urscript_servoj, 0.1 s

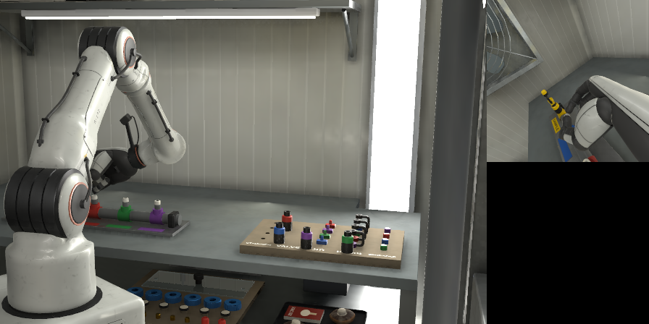R joints -32 39 93 44 90 -84, 367 504 91, -84 23 -48, 27 96 -2, 0, tips 24 50 154, 26 80 157, 9 64 89, -15 60 80, -32 59 72. Torso joints 459. Base. Camera -445 -993 472, 69 70 -19, 71 -70 1
servoj([-0.5619, 0.6827, 1.6163, 0.7743, 1.5763, -1.4632])
rq_move(255)
set_thumb([0.024, 0.050, 0.154])
set_index([0.026, 0.080, 0.157])
set_middle([0.009, 0.064, 0.089])
set_ring([-0.015, 0.060, 0.080])
set_little([-0.032, 0.059, 0.072])
set_torso([0.459])
set_base([0.000, 0.000, 0.0000])

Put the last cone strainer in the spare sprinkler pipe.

servoj([-0.5603, 0.6746, 1.6343, 0.7741, 1.5755, -1.4722])
set_thumb([0.025, 0.057, 0.152])
set_index([0.027, 0.074, 0.154])
set_ring([-0.014, 0.060, 0.080])
set_little([-0.031, 0.059, 0.072])
